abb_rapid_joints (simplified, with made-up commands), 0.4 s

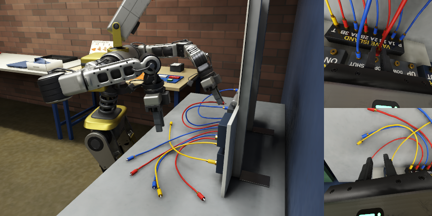R joints 71 101 -56 120 98 -94 21, 314 -431 206, 13 1 -99, 0 100 1, 29. L joints 96 2 -92 79 69 -76 66, 529 -92 179, 49 -13 -86, 26 97 0, 13. Torso joints 426. Base. Camera 446 -1173 569, -15 92 -37, 99 16 -1
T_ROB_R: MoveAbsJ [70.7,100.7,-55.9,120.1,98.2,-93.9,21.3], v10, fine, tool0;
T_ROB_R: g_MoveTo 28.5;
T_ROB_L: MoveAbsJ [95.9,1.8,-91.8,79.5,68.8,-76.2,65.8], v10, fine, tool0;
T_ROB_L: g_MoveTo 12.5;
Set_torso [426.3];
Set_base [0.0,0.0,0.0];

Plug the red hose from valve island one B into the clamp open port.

T_ROB_L: MoveAbsJ [95.1,0.1,-91.2,72.8,69.8,-75.0,60.9], v80, fine, tool0;
T_ROB_L: g_MoveTo 0.1;
